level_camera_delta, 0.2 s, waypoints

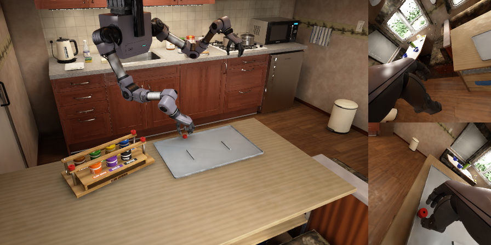R 9 787 1328, 1 100 -1, 97 -1 25, 34, tips 15 22 124, 23 71 125, 5 71 125, -11 40 66, -27 38 59. L 345 459 1831, 0 100 0, -82 0 57, 66, tips 15 -6 125, 24 -88 125, 5 -87 126, -11 -40 66, -27 -38 59. Base. Camera 1673, 0 48 88, 100 -1 0

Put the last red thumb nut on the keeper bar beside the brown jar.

R500509500500500500501t500500500i500500500m500500500r500500500l500500500 Lt500500500i500499500m500500499r500500499l500500500 B500500500
